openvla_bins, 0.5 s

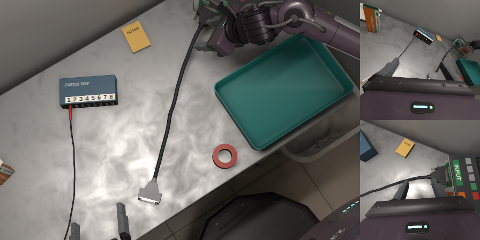R 62 -209 1175, -51 -6 86, 46 -86 22, 60. L -178 215 1036, -15 -75 64, 87 -41 -28, 110. Base. Camera 1177, 0 -24 -97

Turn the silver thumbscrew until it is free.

93 114 144 128 128 128 140 127 128 128 128 128 128 255 128 128 128
